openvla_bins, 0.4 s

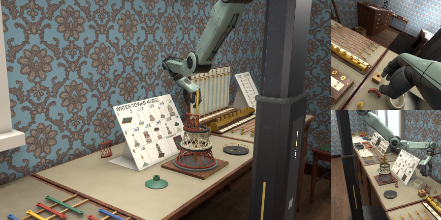R 150 -36 1981, 6 88 47, 84 21 -50, 24, tips 19 35 149, 31 77 150, 8 78 150, -13 49 79. Base. Camera 1348, 1 -98 -22

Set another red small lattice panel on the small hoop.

128 157 134 128 128 128 53 128 128 128 128 128 128 128 128 128 128 128 128 128 128 128
